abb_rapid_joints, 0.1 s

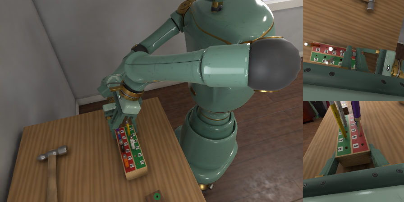R joints 70 1 -65 69 -96 53 -66, 534 202 33, -4 92 -39, 100 4 0, 70. L joints -28 138 41 117 -109 62 -125, 559 238 140, 49 2 -87, 5 -100 1, 10. Torso joints 234. Camera 540 654 620, -17 -69 -70, -96 28 -4
T_ROB_R: MoveAbsJ [70.5,1.2,-65.3,69.1,-95.9,53.0,-66.0], vmax, fine, tool0;
T_ROB_R: g_MoveTo 69.9;
T_ROB_L: MoveAbsJ [-28.2,138.0,41.4,116.8,-109.1,62.4,-125.1], vmax, fine, tool0;
T_ROB_L: g_MoveTo 10.3;
Set_torso [233.6];

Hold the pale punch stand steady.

T_ROB_R: MoveAbsJ [70.5,1.2,-65.2,69.2,-95.9,53.0,-66.0], vmax, fine, tool0;
T_ROB_R: g_MoveTo 59.7;
T_ROB_L: MoveAbsJ [-28.3,138.0,41.3,116.9,-109.4,62.3,-124.8], vmax, fine, tool0;
T_ROB_L: g_MoveTo 0.0;
